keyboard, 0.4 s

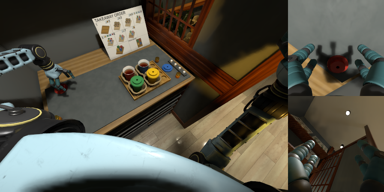R 312 62 169, -29 -94 19, 91 -33 -24, 85, tips 18 -50 131, 19 50 131, -19 50 131, -19 -50 131. L -499 523 400, 1 100 0, -18 0 -98, 86, tips 18 51 130, 19 -51 131, -19 -51 131, -19 51 131. Base. Head 17 60. Camera 1472, 0 87 50, 100 0 0

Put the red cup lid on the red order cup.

L> a63 f9 w7 e1
